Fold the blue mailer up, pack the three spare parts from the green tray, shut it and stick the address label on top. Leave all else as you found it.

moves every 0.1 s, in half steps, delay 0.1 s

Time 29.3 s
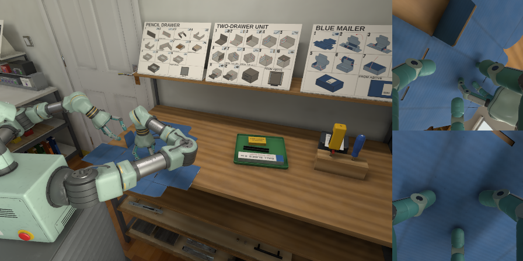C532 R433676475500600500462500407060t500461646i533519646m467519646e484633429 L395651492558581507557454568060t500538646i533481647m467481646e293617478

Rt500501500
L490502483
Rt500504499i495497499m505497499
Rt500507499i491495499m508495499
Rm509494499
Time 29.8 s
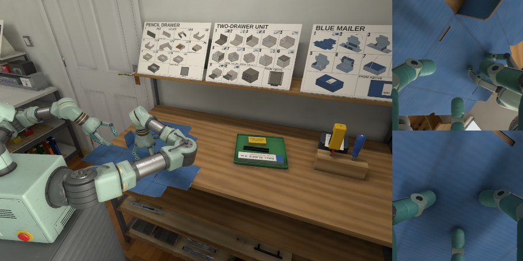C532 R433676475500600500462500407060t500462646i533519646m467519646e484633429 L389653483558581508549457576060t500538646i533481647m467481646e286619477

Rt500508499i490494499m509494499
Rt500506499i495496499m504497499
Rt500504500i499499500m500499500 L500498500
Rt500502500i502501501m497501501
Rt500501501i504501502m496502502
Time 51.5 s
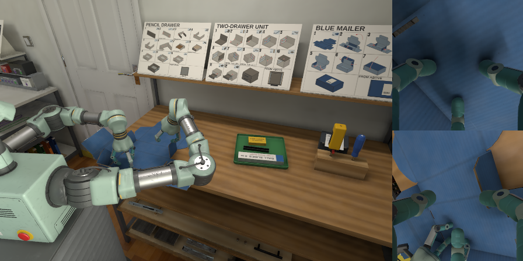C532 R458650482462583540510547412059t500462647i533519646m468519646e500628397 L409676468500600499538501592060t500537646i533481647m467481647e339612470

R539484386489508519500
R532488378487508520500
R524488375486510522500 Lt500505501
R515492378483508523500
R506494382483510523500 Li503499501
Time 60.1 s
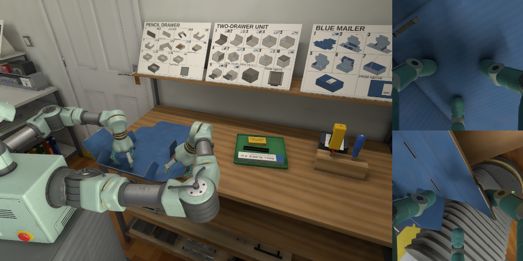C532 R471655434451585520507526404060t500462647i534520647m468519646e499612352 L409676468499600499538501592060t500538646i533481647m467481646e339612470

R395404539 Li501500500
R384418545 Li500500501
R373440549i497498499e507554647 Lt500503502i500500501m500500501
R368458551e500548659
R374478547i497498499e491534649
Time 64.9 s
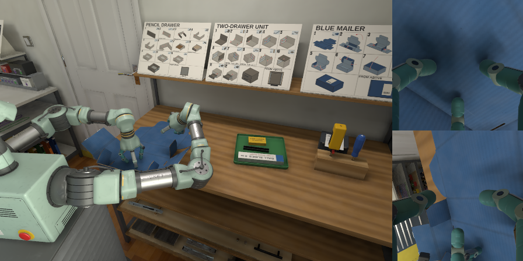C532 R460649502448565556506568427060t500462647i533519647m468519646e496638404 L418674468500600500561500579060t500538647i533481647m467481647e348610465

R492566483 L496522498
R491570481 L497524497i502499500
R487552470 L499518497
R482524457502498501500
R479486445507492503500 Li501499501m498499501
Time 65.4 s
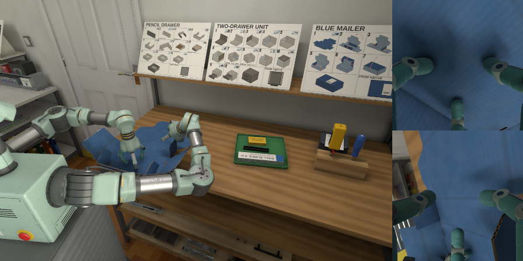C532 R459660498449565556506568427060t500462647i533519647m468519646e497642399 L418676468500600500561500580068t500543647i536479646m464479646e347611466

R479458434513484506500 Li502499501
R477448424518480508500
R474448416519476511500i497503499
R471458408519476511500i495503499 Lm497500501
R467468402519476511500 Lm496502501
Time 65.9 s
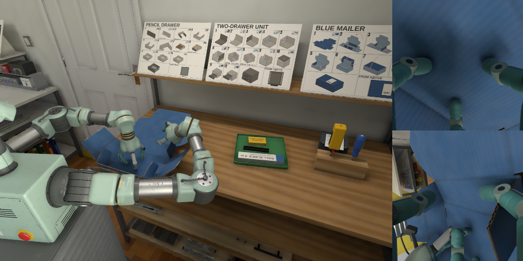C532 R455654486441557557511575435062t500462647i539515647m468519646e500637387 L418676467500600500561500579069t500541646i537478646m465477646e348611466

R465484401519476513500i491506499 Li501500502
R465500401517478512500i491508500 Lt500503501m495502502
R469520407516480514500i491510500 Lm495503502
R474532416514484513500i493512501 L497510501
R485532441i497514501 L497478501i502499502m495503501
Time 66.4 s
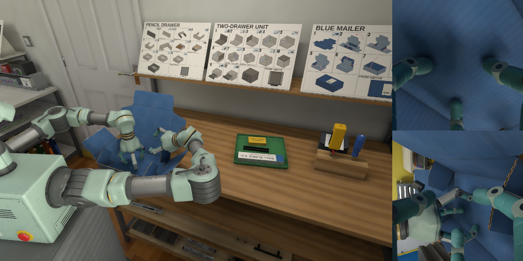C532 R448651468429546553515584448055t500462647i529510645m468519646e502615369 L418676467500600500561500579069t500543647i536479646m464478646e348611465

R491522466505494509500i502514502 L497442501m495502501
Ri506516502 L493416501501504498500t500501500m495502501
R496506494i509515502 L482406501502510496500t500499499i500500499m501499499
Ri511516503 L468416499500518496500m503498499
Ri514515503 L454428501499526493500i499500499
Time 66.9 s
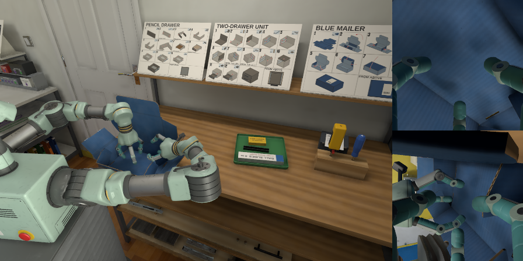C532 R447654462425541552514587452053t500462647i523516644m468519646e500609365 L417665468501600500563499578072t500544647i538478648m460480647e346605465

Ri515516503 L445438500497534492500
Ri516516503 L444448499498540490500
Ri517517503 L446460494499544493500
Ri519517503 L454472486501544494500
Ri520518502 L461484470502542496500
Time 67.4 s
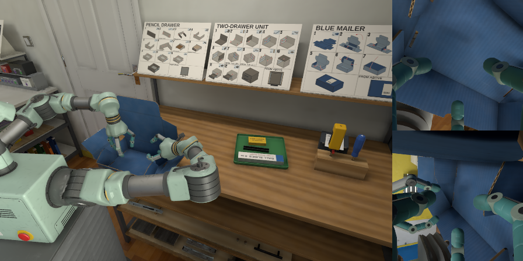C532 R446654462425541552514587452054t500462647i525516645m468519646e500609365 L407654468506600498579496561071t500543646i537478647m462478647e335597469

Ri521519502 L466492454501540498500
Ri523519502 L467496437501538498500e474502508
R502506501i524520502 L467498426501538498500
Ri525520501 L468500429503540499500
Ri526521501 L473506442503540499500
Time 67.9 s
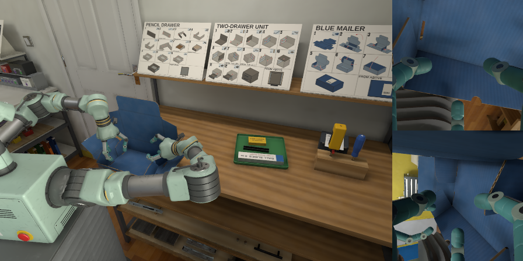C532 R446653462425541552514587452055t500462647i527516645m468519646e500609365 L401653458507600498592494538071t500543646i537478647m462478647e328596471

Ri527521501 L483530464502540501500
Ri523522500 L491554485502538501500
Ri523523500 L502558510500528500500
L512542532
Ri522524500 L522522560
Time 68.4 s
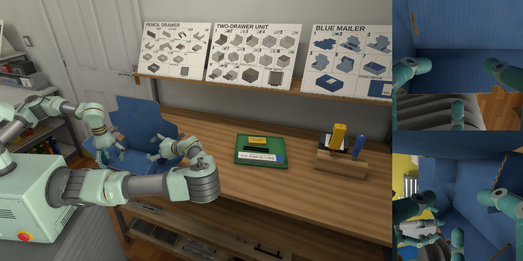C532 R446653462425541552514587452058t500462647i532516646m468519646e500609364 L398660453507600498599494515071t500543646i537478647m462478647e326599472

L530508576
Ri523525500 L524504565
L516500542m501501500
Ri523526500 Lm502501500
hold
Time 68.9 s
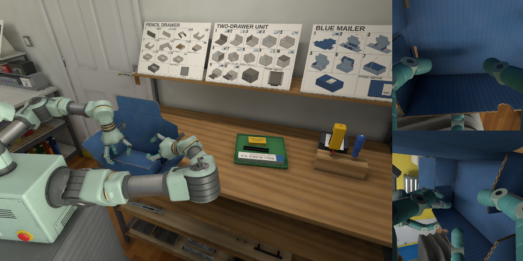C532 R446653462425541552514587452059t500462647i532517646m468519646e500609364 L403662464507600497599494513072t500543646i537478647m461478647e329601472

L499498502m503502500
Ri523526499
Ri523527499
Lm503502500
hold
Ri523527499 L501500503m504502500
Ri523528499
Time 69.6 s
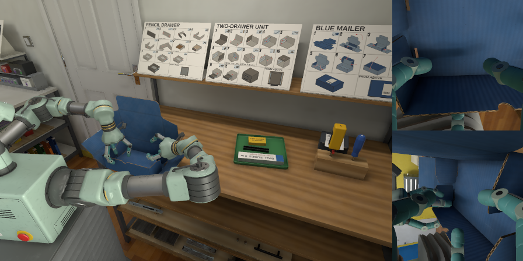C532 R446653462425541552514587453059t500462647i533517646m468519646e500609364 L403662464507600497599494513071t500543646i537478647m462478647e329601472

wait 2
Ri523528499
R502512501497498501500
R501514498503490499500i523529499 Lm504502499
R502514495510482498500
R504516491515476496500
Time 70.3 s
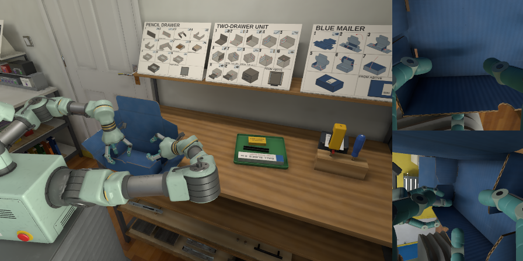C532 R446653462425541552515587453059t500462647i533518647m468519646e500609365 L403662465507600497599494513071t500543646i537478647m462478647e329601472

R505518489518476495500i523528498
R504518491518478493500i522528498
R503518493518482493500
R501518494517486492500
R500518496517492492500i521528497
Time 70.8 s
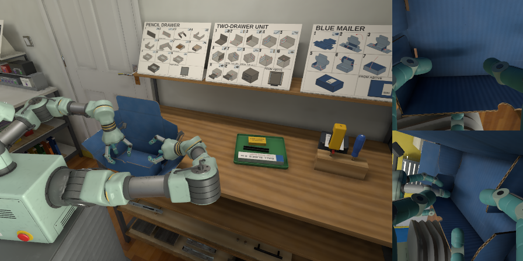C532 R447653460420538546525591467060t500462647i534519647m468519646e501612365 L403662465507600497599494513070t500543646i537478647m463478646e329601472

R498518495517496490500
R500518496517500490500i520528497 L498492499
R501518498513502490500i519527498 L494456493502508501500m502503500
R503516499i518527498 L486418487503516499500
Rm499504501 L474400495503524497500
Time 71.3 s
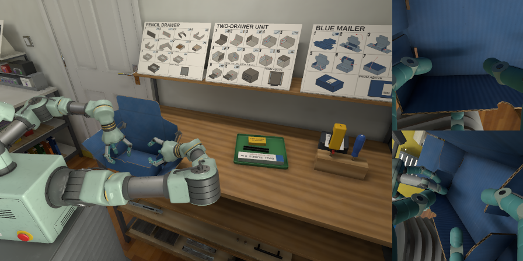C532 R446654459421537548532593480060t500462647i535520647m468516646e501611364 L403661465507600497599494513069t500543646i537478647m464479646e329600471

Ri517526498 L460404506508528492500m499499500
Rm498507501 L439422525512528488500m498498500
Ri516525498m497508501 L419436539516528483500
Rm497509501 L406452550519526482500
Ri516524499 L400466554519526482500e364500510
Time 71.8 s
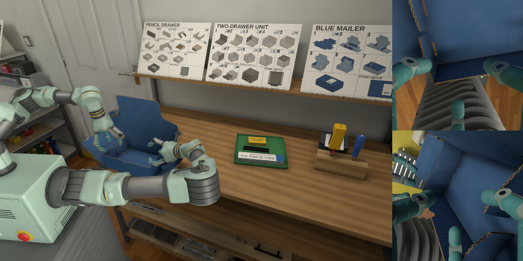C532 R446654458421538549533593481060t500462647i535521647m468514646e501610363 L395645467512599502599488495069t500543646i537478647m464479646e318589470

Ri515524499m497510501 L400480554518524484500e368514507
Rm497510500 L402490553517524486500
Ri514523499m497511500 L404498554516522488500
Rm497511500 L405502557516522488500
Ri514522499m497512500 L404504558516522488500
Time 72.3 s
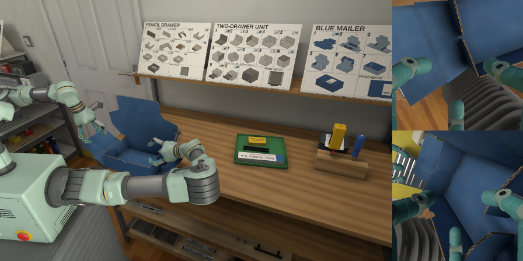C532 R446654459421538548533592481060t500462647i535521647m468516646e501610364 L377641478524596510595479477070t500543646i537478647m463479646e293591472

L402508559516520489500
Ri513521500m497512501 L401512561516520489500
Rm496513501 L400518563515518491500
Ri512520500 L399524565515518491500
Rm496513500 L402528564515516491500
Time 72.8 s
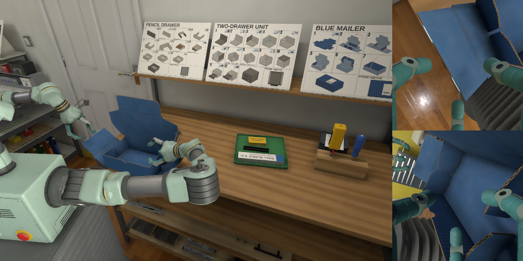C532 R446654459421538548533592480061t500462647i535521647m468517647e501610364 L358642490534593516589474462070t500543646i537478647m463479646e271597468

Ri512519500 L427522546
Ri511519500m496513500 L457514527506506496500
Ri511518500m496514500 L484504511
hold
Ri510517501
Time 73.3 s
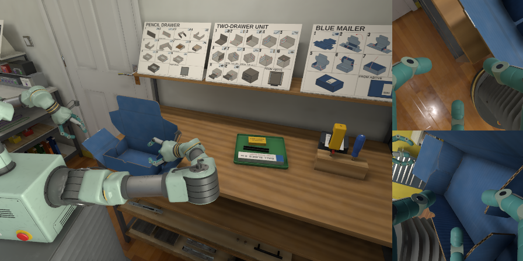C532 R446654459421539548533592480061t500462647i535521647m468518647e501610364 L345646498539590519585473454070t500543646i537478647m463479646e258603464

hold
Ri510516501
Rm495515500
Ri509516500 L503498499
Ri509515500 L503498497
Rm495515499
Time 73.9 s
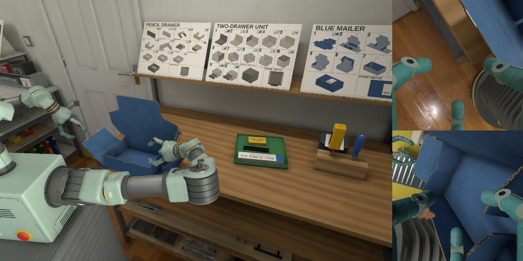C532 R446654459421539548533592480061t500462647i534521647m468518647e501610364 L345646499539590520585473454070t500543646i537478647m463479646e258604464

Ri508515500
Ri508514500m495516499 L503496499
hold
hold
Ri508513501
Rm495517500 L501522503500502500500
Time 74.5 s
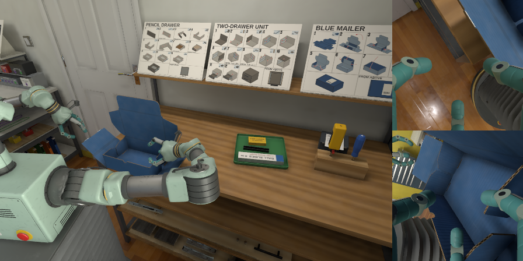C532 R446654459421539548533592480060t500462647i534521647m468518646e501610364 L346646498539590520585473454070t500543646i537478647m463479646e258603464

Ri507512501 L500562511499502497500
L499590517498504495500
L498588519497504492500
L514556508493504490500
Ri506511501m495518501 L539512491487504490500
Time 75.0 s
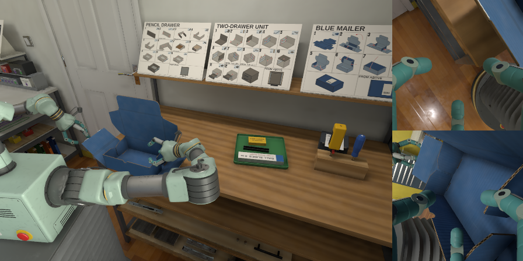C532 R446654459422539548533592479060t500462647i534521647m468518646e501610364 L346658501542589518583471453070t500543646i537478647m463479646e257610465

L570474474478506490500
Rm495518500 L596450461469506491500
Ri506510501 L612440453465506491500
L619446448462506492500
L617460447466504494500t500500501
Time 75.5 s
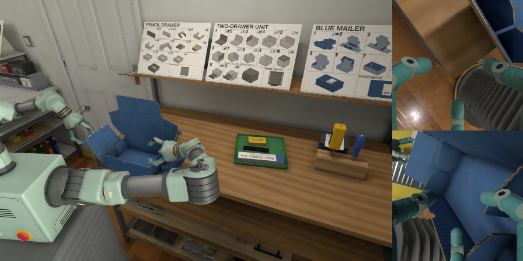C532 R446654459422539548533592479061t500462647i534520647m467519647e501610364 L360653495547588501579458456070t500543646i537478647m463479646e265612469

L609476452472502499500
Ri505510501m496518499 L600488457477500503500
Ri505509501 L593496462482500505500
L588508464487500510500t500501500
Rm496518499 L583528465494500519500
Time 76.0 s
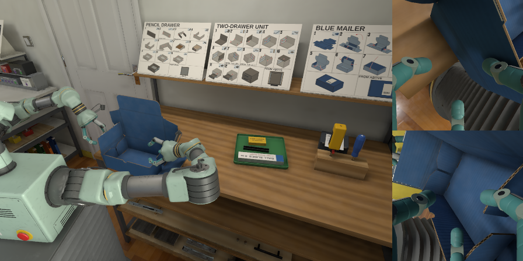C532 R447654459422539548533592479061t500462647i534520647m467518647e501610364 L380649486547587485579451463069t500542647i537478647m463479646e284610475

L573544469500500529500
Ri504510500 L557552475508500536500t500503500
L538554484513500541500
Ri503510500m497518499 L523550488516500542500t500504500
L511540494517500536500
